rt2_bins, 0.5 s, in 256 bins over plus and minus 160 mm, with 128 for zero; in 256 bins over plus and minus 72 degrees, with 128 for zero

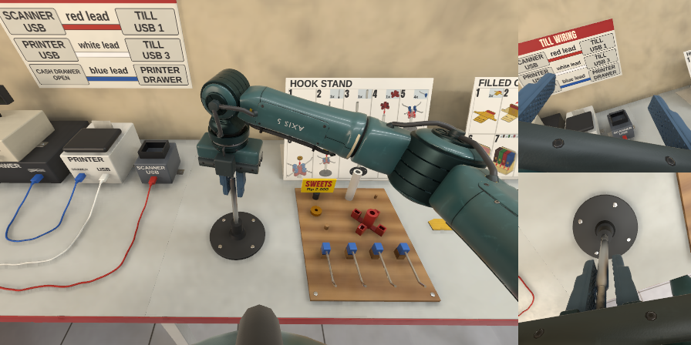R 478 53 167, 1 2 -100, -20 -98 -2, 19. L 387 362 446, 98 -18 -7, -19 -88 -44, 110. Base. Head 0 42. Camera 113 0 542, 74 0 -67, 0 -100 0

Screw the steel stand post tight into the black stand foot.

0 128 128 128 126 128 228 210 128 128 128 128 128 128 0 128 128 128 128 128
